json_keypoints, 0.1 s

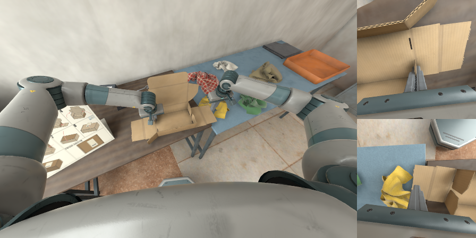R 584 -278 59, 14 2 -99, -15 99 -1, 0. L 567 106 18, 25 4 -97, -15 99 0, 2. Base. Head -6 57. Camera 123 -8 678, 54 -5 -84, -10 -100 0
{"right": {"points": [567.0, -279.9, 177.4, 585.9, -287.7, 58.7, 582.8, -267.9, 58.6]}, "left": {"points": [536.5, 101.2, 133.6, 564.8, 116.9, 17.6, 568.2, 95.1, 17.5]}, "base": [0.0, 0.0, 0.000], "head": [-0.098, 0.991]}

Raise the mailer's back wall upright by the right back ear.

{"right": {"points": [590.0, -313.8, 145.3, 592.4, -324.2, 25.4, 589.5, -304.4, 25.3]}, "left": {"points": [537.9, 101.3, 126.6, 564.9, 115.6, 10.2, 567.9, 95.8, 10.1]}, "base": [0.1, 0.0, -0.001]}
